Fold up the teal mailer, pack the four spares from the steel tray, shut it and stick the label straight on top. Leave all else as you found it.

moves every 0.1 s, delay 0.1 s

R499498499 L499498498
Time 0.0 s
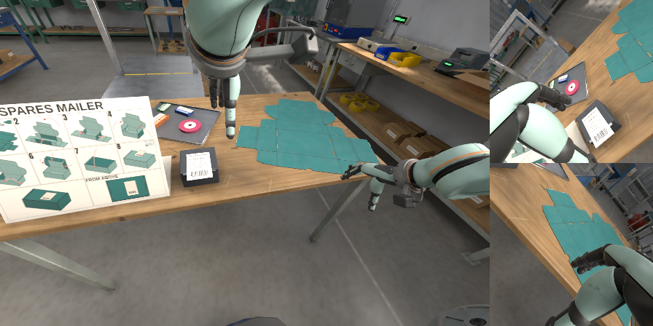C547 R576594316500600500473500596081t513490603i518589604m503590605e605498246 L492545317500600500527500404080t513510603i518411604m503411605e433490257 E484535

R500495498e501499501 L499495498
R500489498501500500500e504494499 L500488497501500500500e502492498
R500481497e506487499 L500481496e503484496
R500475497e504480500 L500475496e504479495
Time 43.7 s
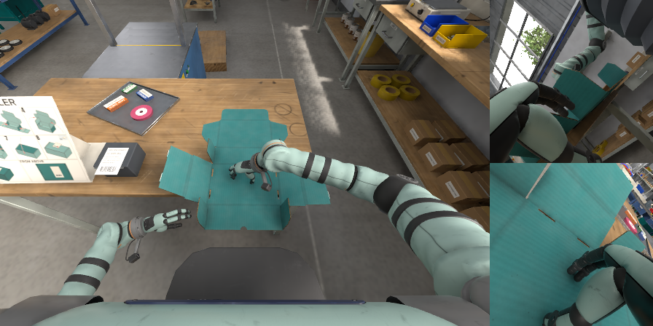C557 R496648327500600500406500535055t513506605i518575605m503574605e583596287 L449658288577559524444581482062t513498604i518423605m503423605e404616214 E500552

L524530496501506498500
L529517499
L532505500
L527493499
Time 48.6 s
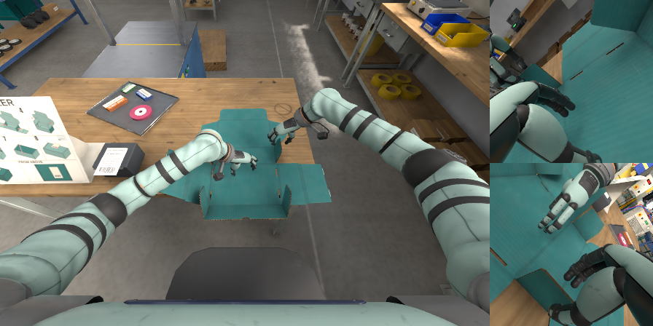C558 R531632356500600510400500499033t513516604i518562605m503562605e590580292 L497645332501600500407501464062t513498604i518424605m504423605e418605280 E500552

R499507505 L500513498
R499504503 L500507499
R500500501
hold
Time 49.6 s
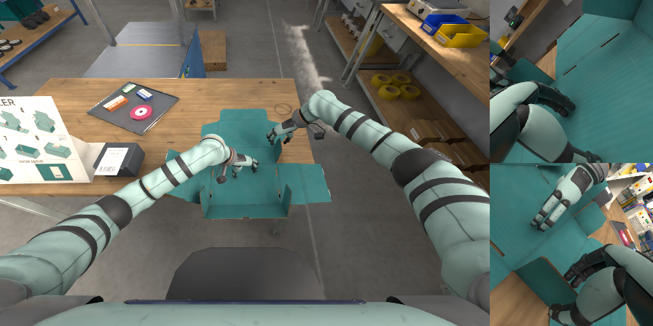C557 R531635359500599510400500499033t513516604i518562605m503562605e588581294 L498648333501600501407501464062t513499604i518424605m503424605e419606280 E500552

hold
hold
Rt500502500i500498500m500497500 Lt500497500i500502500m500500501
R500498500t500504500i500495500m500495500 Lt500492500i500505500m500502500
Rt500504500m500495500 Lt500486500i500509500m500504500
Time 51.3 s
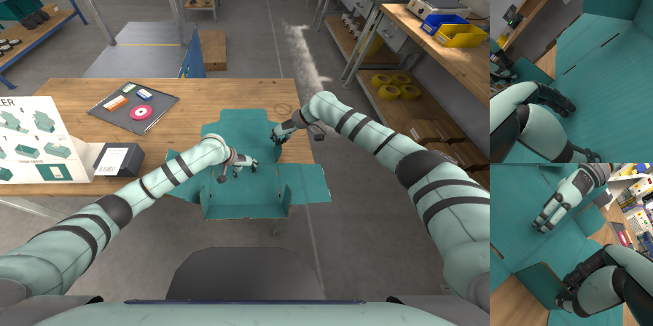C558 R530633356500599516400500499001t512529605i518543606m503543606e592581291 L498648333500600500407500464058t513496605i517427605m504425605e419606280 E500552

R498491479509500501500t502519492i499487494m501493496
R499493478509500500500t505530483i498480488m501489493
R500495477509499500500t506534480i496479487m501488493
R500497476509499501500i495479488
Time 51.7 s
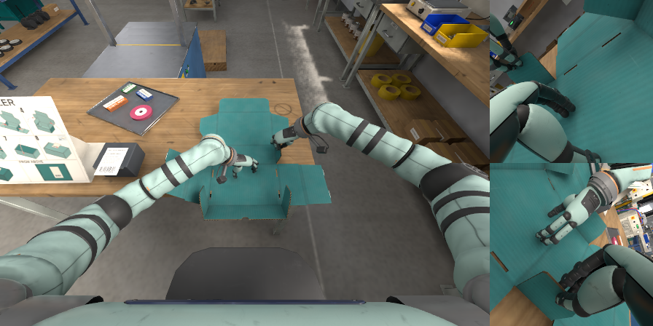C558 R529630347500595531400500499000t512532604i518541605m504541604e602582284 L498648332500600500407501464060t513498605i517425605m505425605e419606280 E500552

R500499477509500501500i497478487 Li500499500
R499502477509500500500
R499506477508500500500t506532481
R500509477508500500500
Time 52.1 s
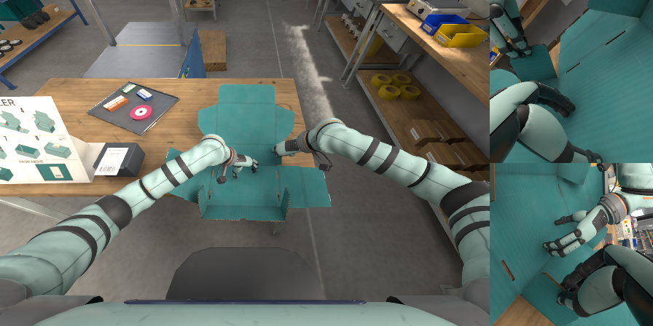C557 R529630339499589545400499499000t511532603i517542605m504541604e608585275 L498648333500600501407501464060t514498604i517425605m505425605e419606280 E500552

R500512478508500500500
R500515481508500500500
R501516485507500500500
R501516490504500499500
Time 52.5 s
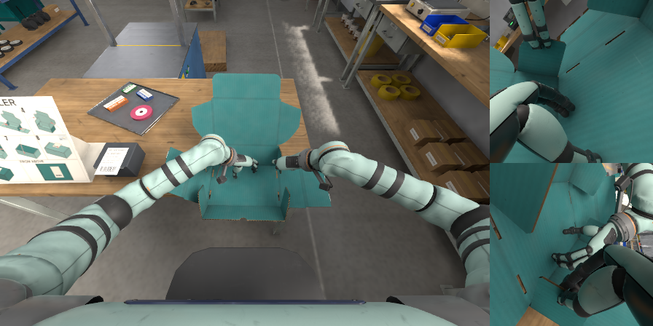C557 R529634331498582557400499499000t511532603i517542605m504542604e611591266 L498648333500600501407501464060t513498604i517425605m504425605e419606281 E500552

R500515494502500499500 L498504501
L498496501
R501507502 L498488501
L500488501t500501500i500499500m500499500
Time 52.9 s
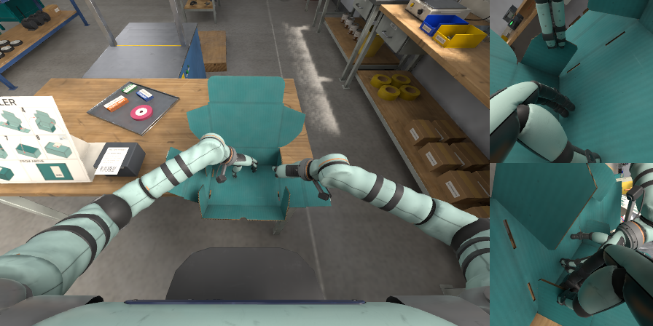C557 R529637329499580559400499498000t511533603i517542605m504542604e611594262 L498646333500600501407500464060t513497605i517425605m504424605e418605281 E500552

R501505502 Le502501499
hold
hold
hold
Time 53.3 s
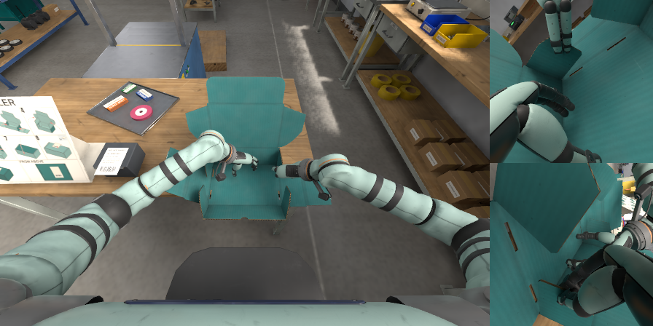C557 R529637329498581559400499498000t511533603i517542605m504542604e611594262 L498645333500600500407500464061t513498605i517424605m504423605e419605281 E500552

hold
L499500499
Rt508532481i498477486m501489494
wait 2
Rt504517493i499488495m501494498 L500502500
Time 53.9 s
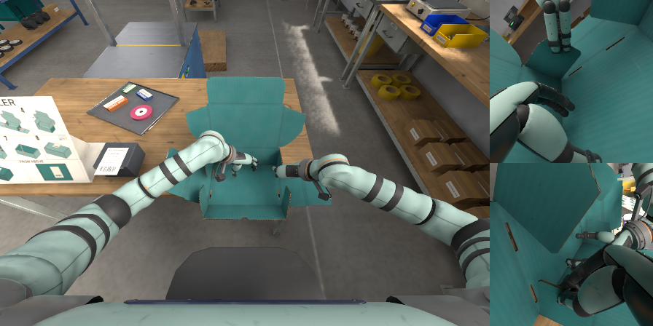C557 R529637329499581559400499498000t512533603i517542605m502542604e611594262 L498645333500600500407500464061t513498605i517424605m504423605e419605281 E500552

Rt499500500i500501500m501500500 L501506499500501500500
Rt500499500m500501500 L501507499500502500500
Rt500499500i500502500m500501500 L500506499
Rt501499500i500502500m500502500 L500506498500501500500
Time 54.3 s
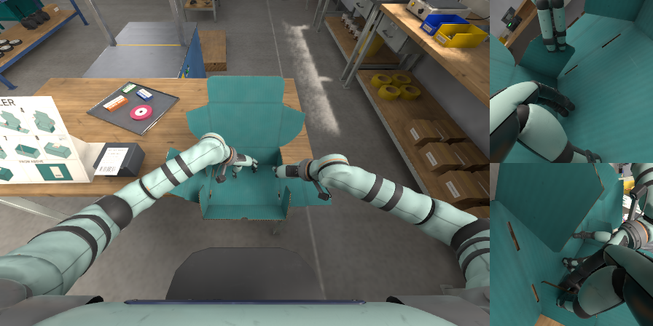C558 R530638329499581559400500499001t511530604i517543605m503543605e611594262 L498648332500600500406500466061t513498605i517424605m504423605e419606280 E500552

R500498499t501498500i500503500m500503500 L500506497500502500500
R500493499t501492500i500510500m500511500 L499506497
R499487500t501487500i500516500m500515500
R499484501t501488500i500515500m501514500
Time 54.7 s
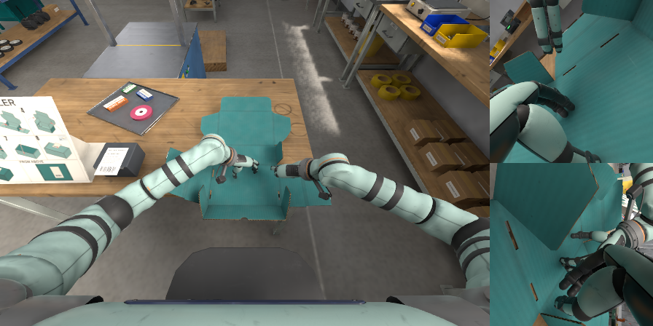C557 R529635329499581559400500499017t512523604i517553605m503553605e611593263 L498648332500600501406500467062t512498604i517424605m503424605e420606280 E500552

R500484500t501493500m501509500 Lt501499500
R500485499 Li501500500m501499501
R499485500
R499490500
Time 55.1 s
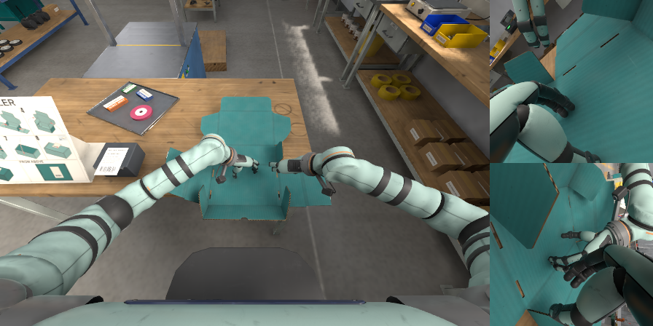C557 R530629329499581559400500499033t513516604i517562605m504562605e613589265 L498648332500600501406501467062t512498604i518424605m503424605e420606280 E500552

hold
R500499500 Lm501499502
hold
R500499502499500500500t500502500i500497500m500498500 Lt502498501
R501501516492501500500t500504500i500495500m500496500e494494516
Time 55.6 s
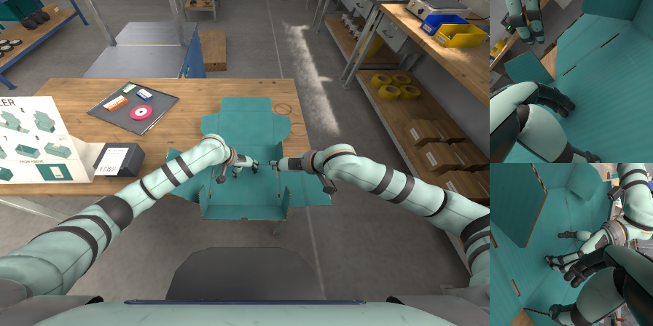C557 R530628329499581558400500499034t513516604i517562605m504562605e613589265 L498648332501600501406501467062t512498604i518424605m503424605e419606280 E500552

R502503531485501500500m500496500e487487532 L499507499i499500500
R502504537482501500500t500504500i500495500m500496500e482484537 L499507499m502499501
R503503538481502500500i500495500m500496500e478486536 Lt502498500m502498501
R503502538481502499500t500503500i500495500m500496500
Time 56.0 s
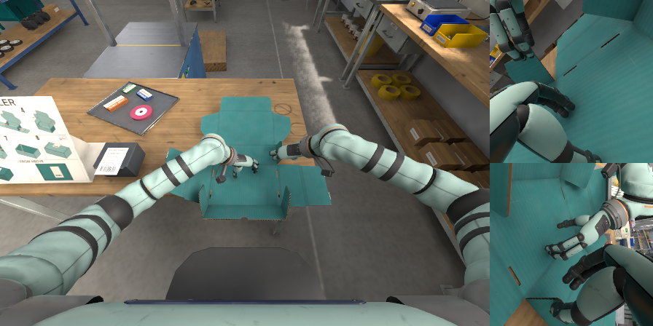C557 R531631342500592539400500500024t513520604i517556605m504557605e606583280 L498648333501600501406501467062t513499605i517424605m504424605e420606280 E500552

R502502534482501500500t500503500i500495500m500496500 Lm501497501
R501500521489501500500i500495500m500496500
Rt500503500i500495500m500496500 Lt501497500
Rt500503501i500495500m500496501
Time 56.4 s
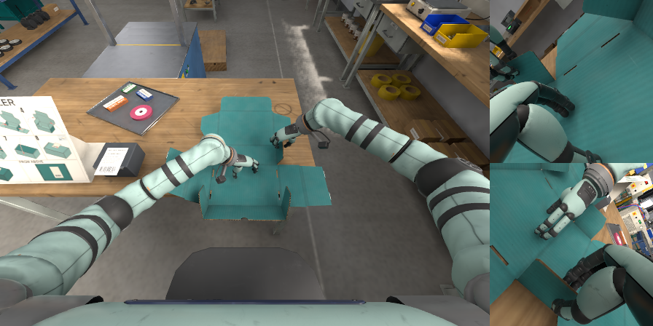C558 R532632353500598518400500502015t513523604i517550605m504552605e597580289 L499648332501600501406501467062t513498604i517424605m504424605e420606280 E500552

Rt500503501i500494500m500496501
Rt500504500i500494500m500495500
Rt500506500m500494500
Rt500506499m500494499
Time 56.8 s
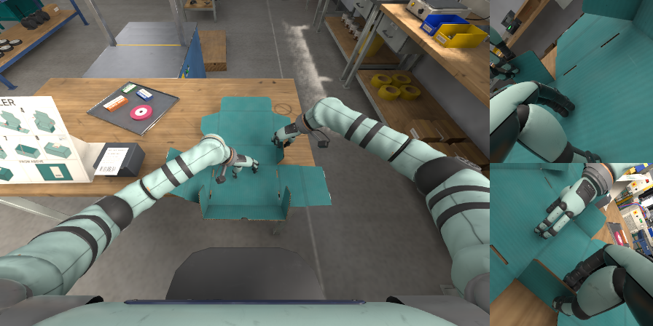C557 R532632353501598518400500502006t513527605i517544606m504547606e597580289 L498648332501600501406501467062t513498604i517424605m504424605e420606280 E500552

Rt500505500 Lm500497501
Rt500507498i500493498
R500499499501500500500t502520491i498484492m500494496 Lt501497501
R498496491504500500500t504532482i497477487m500490493
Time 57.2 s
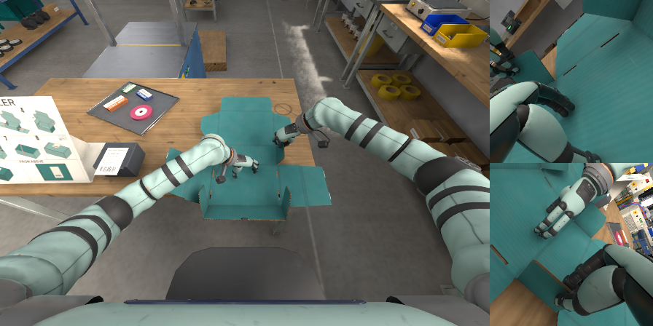C557 R532632353501598519400500502000t513530605i518542605m504543605e598580289 L498648332501600501405501467062t513498604i517424605m503424605e420606280 E500552

R495494483507500500500t505534480i496476486m501489493 Lm501497502
R496494479509500500500
R498496478509500500500m503490495
R499499478508500500500
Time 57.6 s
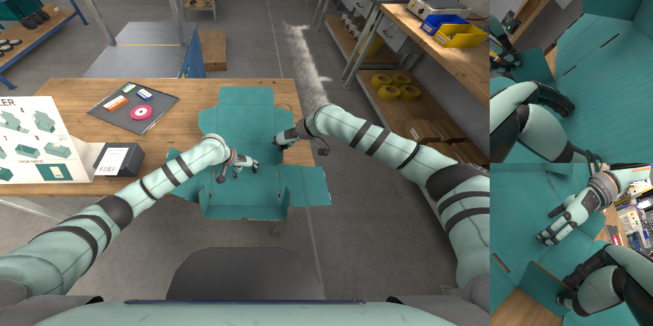C557 R530630346501595530400500503000t512532604i518541605m502542604e605581282 L499648332501600501405501467061t513498605i517424605m504424605e420606280 E500552

R499501478508500500500
R499504478509500500500
R500506478509500500500i497476485 Lt501497500m500496501
R500509478508500500500
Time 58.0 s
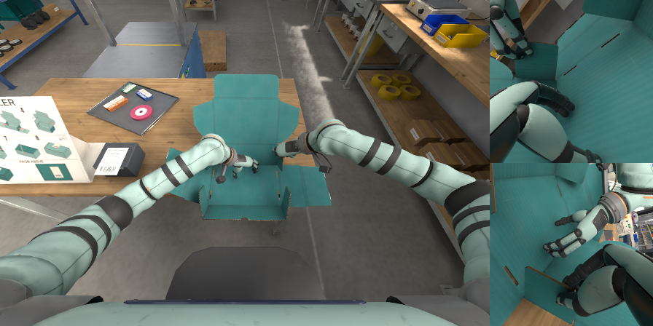C557 R530631337501590544400500502000t512532604i518541605m502542604e610585274 L499648332501600501405501467061t513498605i517424605m504424606e420606280 E500552

R500511479508500500500
R500512482507500500500
R500512484506500500500
R500512488505500500500
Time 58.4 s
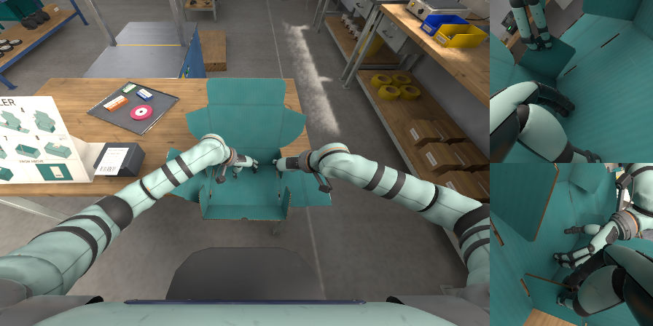C557 R530635330501583555400499502000t511532604i517540605m502542604e612591265 L498648332501600501405501467061t513498604i517424605m504423605e420606280 E500552

R500510492503500500500 L499505499
R501507496 L499497499
L499489499
L500489499t500501500m500500499
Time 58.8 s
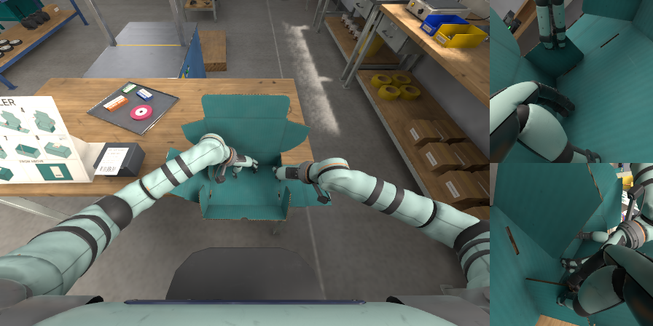C557 R529637327500580560400499502000t511532604i517540605m502542604e612594261 L498647332500600500405501467061t513496605i517424605m504421606e419605281 E500552

L500494499m500503499
R500502499 Lt499502500
hold
hold
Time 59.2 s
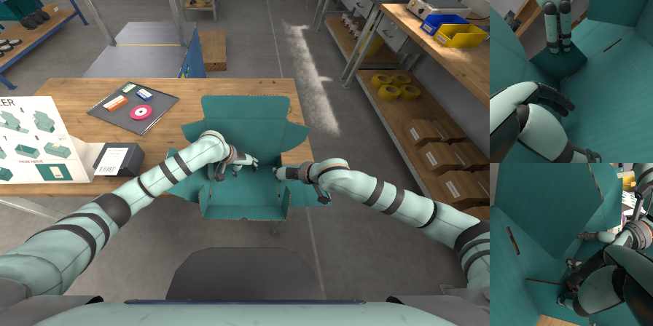C558 R529637327501580560400499502000t511532604i517540605m502542604e612594261 L498645332500600500405500467061t513497605i517424605m504423605e419605281 E500552

L484486494502504500500t500498500i500504500m500503500
L468472487504507500500t500492500i500509500m500508500
L465467481504509501500t500489500i500513500m500512500
L466467477504509501500t500490500i500505500m500511500
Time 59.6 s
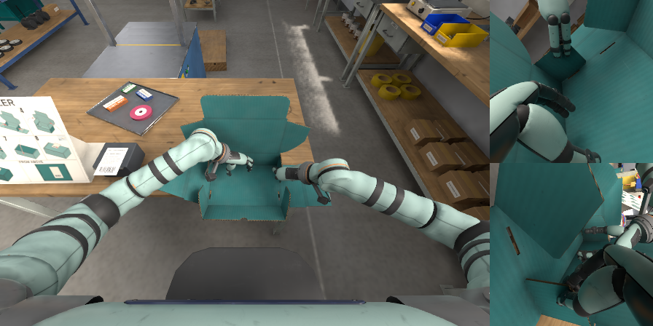C558 R529637327500580560400499502000t511532604i517540605m502542604e612594261 L489638328500600504403501474051t513493605i517430605m504428606e406601279 E500552

L469468474504509501500t500497500i500505500m500505500
L471470470504510501500t500497500m500503500e466485485
L472473467503510501500t500501500i501500500
Rt508533480i497475485 L472477464503509501500t500492499i500505500m500504499
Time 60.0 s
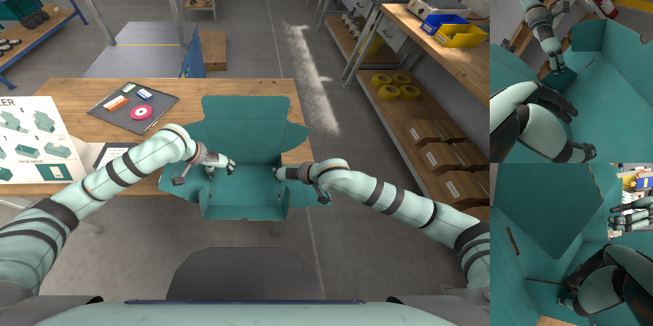C558 R529637327500580560400499502000t511532604i517540605m502542604e612594261 L476624317500599512401501488037t513486605i517436605m504437606e391594272 E500552

L474487460503509501500t500498500i500501500m500501500
L478499460503509501500t500493499i500505499m500502499
L486511474502506500500t500501500i500499500m500499500
L494521489501503500500e499512480
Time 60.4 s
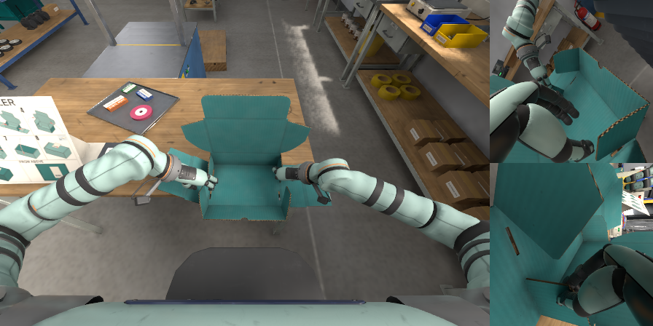C557 R530637327501580560400499502000t512532604i518540605m502541604e612594261 L466621301501598518400501500029t513481604i518440605m504439605e380591260 E500552

L499524498e506515487
L500522502e506512492
L500512502e504507497
L500503500e502503500
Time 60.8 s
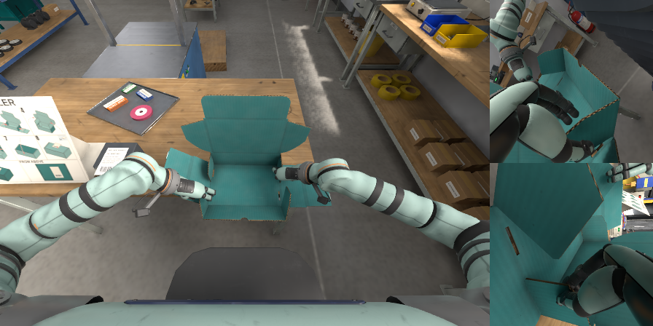C557 R529637327501580560400499502000t512532604i518540605m502541604e612594261 L465631301501598518400501502033t513483604i518438605m504438605e382596255 E500552

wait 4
Ri497474484 L500498499
hold
hold
hold
Lt500495500i500505500m500505500
hold
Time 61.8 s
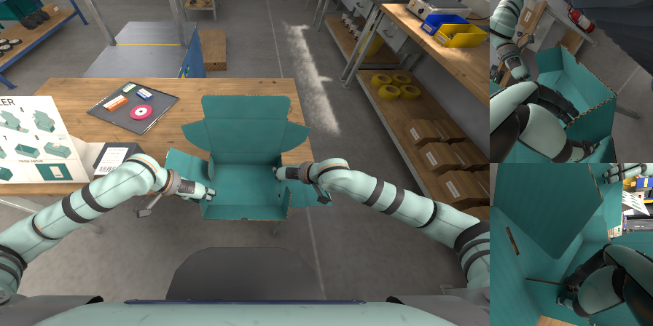C558 R530637327501580560400499502000t512531604i517540605m502541604e612594261 L465631301501598518400501502033t513483604i518438605m504438605e382596255 E500552

Lt500495500i500505500m500505500
Lt500496500i500505500m500505500
Lt500496500i500505500m500505500
Lt500496500i500505500m500505500
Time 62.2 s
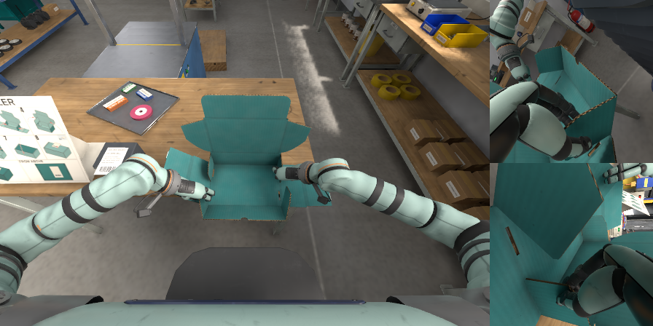C558 R530637327501580560400499502000t512531604i517540605m502541604e612594261 L465631301501598518400501502020t513477604i518445605m504445605e382596255 E500552

Lt500496500i500505500m500505500
Lt500496500i500505500m500505500
Lt500496500i500505500m500505500
Lt500496500i500506500m500505500
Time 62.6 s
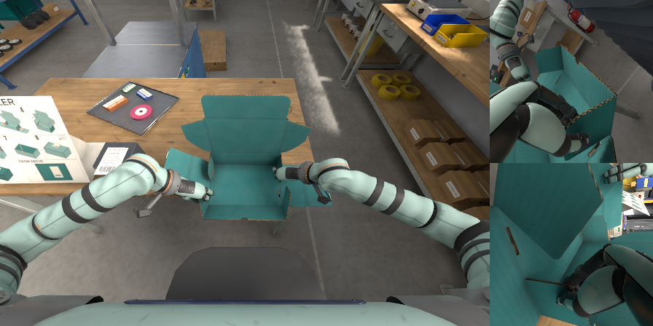C558 R529637327501580560400499502000t512531604i517540605m502541604e612594261 L465631301501598518400501502009t513473604i518451605m504451605e382596255 E500552

Lt500495500i500506500m500505500
L501499500t499495500i500505500m500505500
L503499508495501500500i500502500
L504499516490501501500t501487495i499510496m500503498
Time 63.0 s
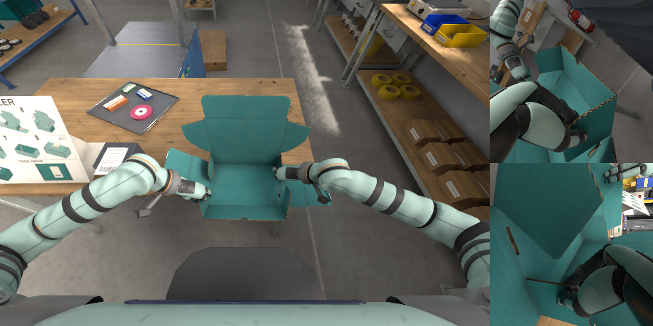C557 R530637327501580560400499502000t512531604i517540605m502541604e612594261 L465631302501599517400501502000t513469605i518455606m504457606e383595258 E500552

L503501520489500501500t503474487i498518490m500507495
L502503521489499500500t505466479i498524486m501511493
L501505520488500500500m501511493
R501502500 L500507518489500500500t505467480i497524487m502512493
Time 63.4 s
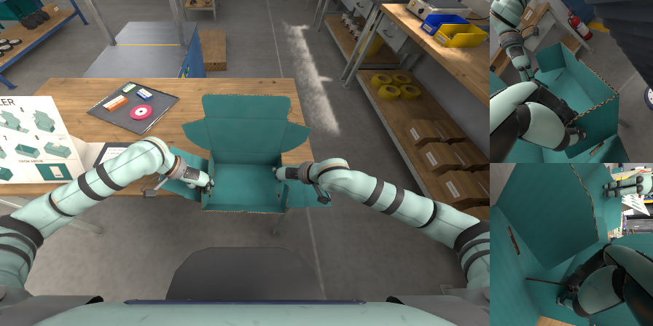C557 R529637327501580559400499502000t512531604i517540605m502541604e612594261 L466632310500600499400500502000t513467604i518458605m501457605e387593269 E500552

L500509515491500500500
L500510511493500501500
L500511508494500501500
R501502500500500500500 L500512506496500500500
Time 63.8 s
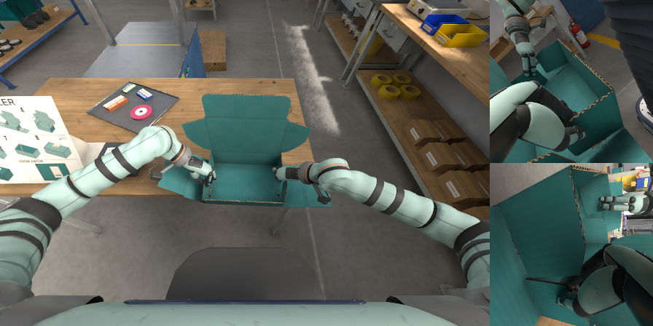C557 R529637327501580559400499502000t512531604i517540605m502541604e612594261 L466635316500599485400500503000t513466604i518457606m504457605e392592276 E500552

R500503500506500499500 L499509502498500500500
R500504499512500499500
R501504499514501499500
R501504498515501499500t508534480i497474483
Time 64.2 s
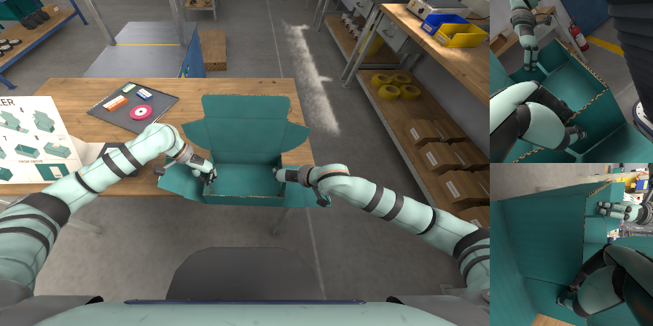C558 R529637327501572569400499502000t512531604i517540605m502541604e611599254 L466637317501598481400501502000t513466604i518457606m505457605e393593276 E500552

R500503499516500499500
R500504499516500500500
R500504499516500500500
R501503499515500499500
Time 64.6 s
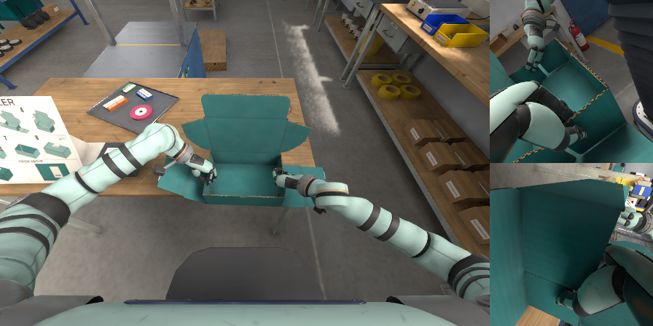C558 R529638327501554584400499502000t512531604i517540605m502541605e607606243 L466637317501598481400501502000t513466604i518457606m505457605e393593276 E500552

R501503499509501499500
hold
hold
R501504502501500499500
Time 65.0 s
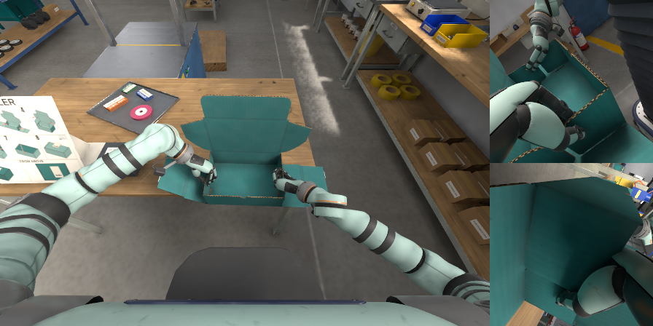C557 R529637327501545589400499502000t512531604i518540605m502541605e606608240 L466637318501598481400501502000t513466604i518457606m505457605e393593277 E500552

R501503501
Lt504475487i498519490m500510494
Lt501491497i499507497m500504498
Lt500501500i500499500m499499500
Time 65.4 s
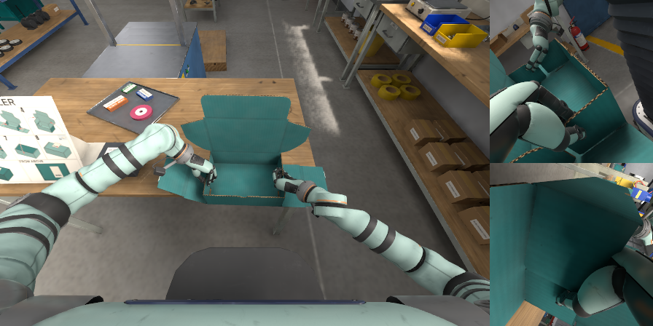C557 R529637327501545589400499502000t512531604i518540605m502541605e606608240 L466637317501598481400501502000t513467604i518457606m507457605e393593277 E500552

Lt500501500m499498500
Lt500501500i500498500m500498500
Lt500501500i500498500m500497500
Lt500505500i500492500m499494500
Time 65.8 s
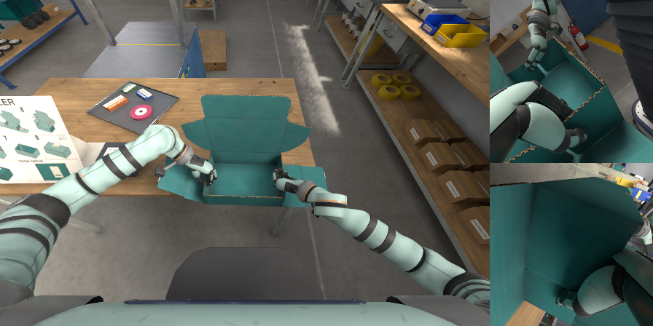C558 R530637326501546589400499502000t512531604i518540605m502541605e606608240 L466638317500598481400501503002t513469604i518455606m505455605e393593276 E500552

Lt500512500i500487499m499489500
Lt500516500i500484499m499486500
Lt500517500i500483500m499483500
Lt500517500i500483500m499483500
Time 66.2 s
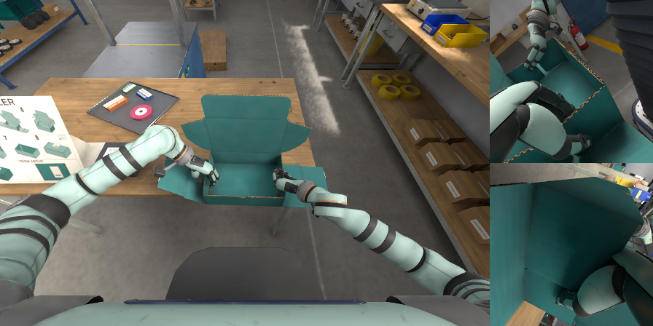C557 R530637326501546589400499502000t512531604i518540605m502541605e606608240 L466638317500598482400501503028t513482604i518440605m504442605e393593276 E500552

Lt500514500i500486500m499485500
Lt500508500
hold
hold
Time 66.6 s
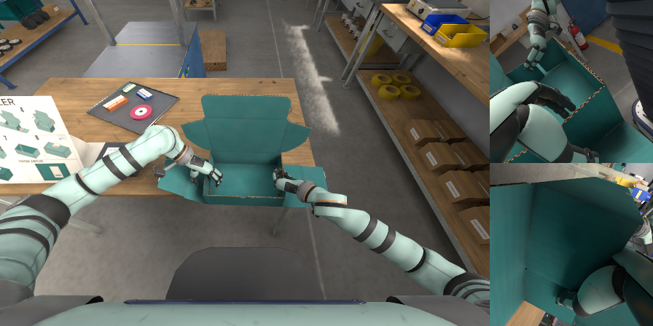C557 R530637326501546589400499502000t512531604i518540605m502541605e606608240 L466638317500598482400501503060t513497605i518424605m503425605e393593276 E500552

Rt507535479m503489494
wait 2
Rm502491494 L500498500
L500490500
L500481499
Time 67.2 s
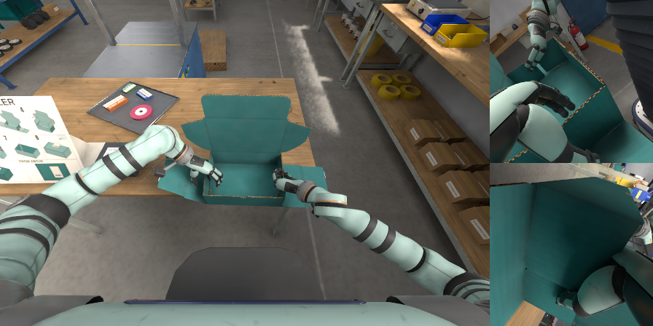C558 R530637326501546589400499502000t512531604i518540605m502541605e606608240 L466636317500598482400501503061t513498604i518424605m503424605e393592276 E500552

L499478498501499500500
R501502501m502490493 L498479496502498498500
L492481490503494493500
Rm501491495 L487483484505491489500e477505463
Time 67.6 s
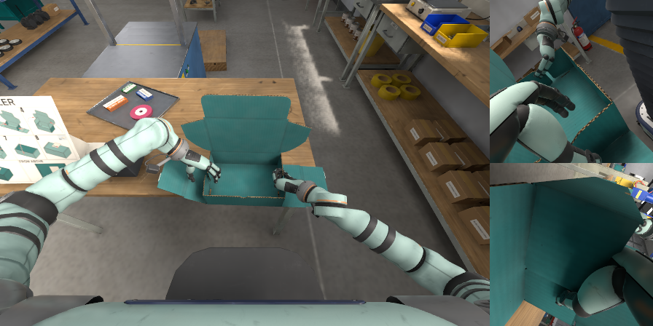C558 R529637326501546589400499502000t512531604i518540605m504541605e606608240 L465628315506599485400505498061t513498604i518424605m503424605e387589273 E500552

Rm500495497 L483490480507489487500
R501501500t507535479m498498499 L481497478507489487500
Rm497500500 L481503477507489487500
Rm499495498 L483508478507489487500
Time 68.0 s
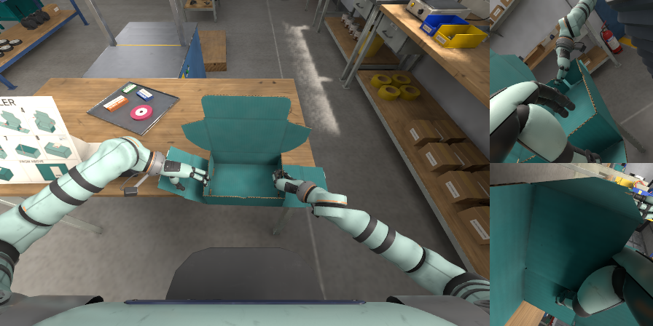C557 R530637327501545589400499502000t512531604i518540605m504542605e606608240 L458626306526596498405526483061t513498604i518424605m503424605e378593250 E500552

Rm500492496 L484512480507490487500
R501501501 L484515481507490487500
L484518482507489487500
L485520484507488487500
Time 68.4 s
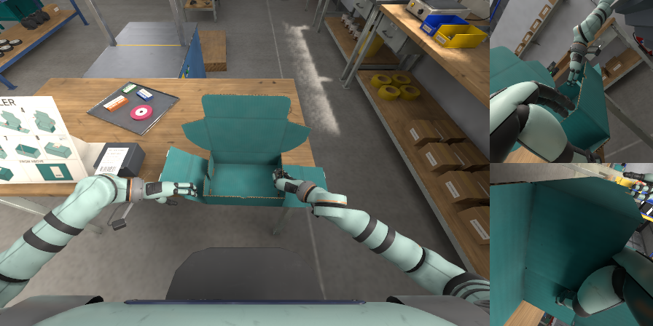C557 R530637327501545589400499502000t512531604i518540605m503541605e606608240 L451632299545588514416547473061t513498604i518424605m503424605e380600224 E500552

L486521485507488488500
R502500501 L487522487507489488500
L489524489507489488500
R501500501 L490525492507489488500
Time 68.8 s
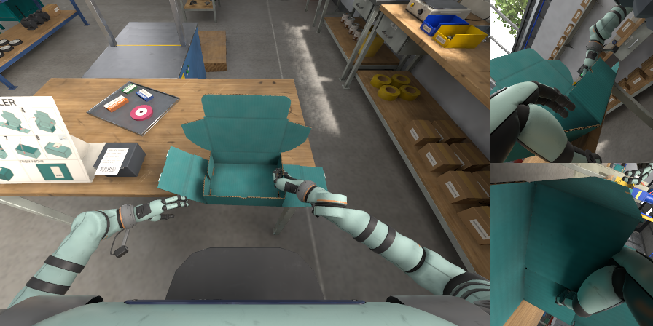C557 R530637327501545589400499502000t512531604i518540605m503542605e606608240 L445642294557576532433565465061t513498604i518424605m503424605e394607205 E500552

L492526495507489488500
Rt508535479m501492495 L493525500506490488500
R501500501 L496519509504492491500
Rm500494496 L499512519503495495500
